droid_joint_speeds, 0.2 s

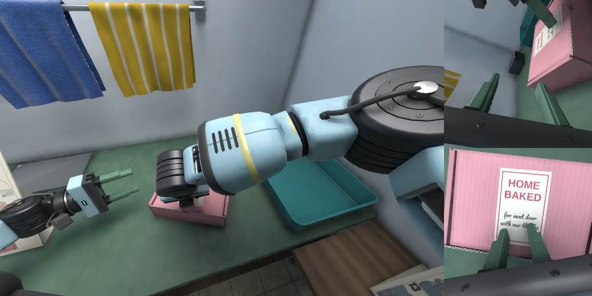R joints 136 -9 -111 96 83 -64 89, 443 135 874, 34 11 -93, 32 -95 1, 28. L joints -10 72 18 121 -14 26 -7, 444 310 915, 63 -77 -10, -17 -1 -99, 55. Torso joints 373. Base. Head 7 41. Camera 211 10 1282, 75 9 -66, 12 -99 0

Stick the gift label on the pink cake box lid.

[0.20, 0.35, 0.18, 0.34, 0.13, -0.13, -0.12, 0.59, -0.62, -0.05, 0.78, 0.18, -0.13, 0.05, 0.30, 0.36, 0.000, 0.000, 0.000, 0.00, 0.00, 0.00]
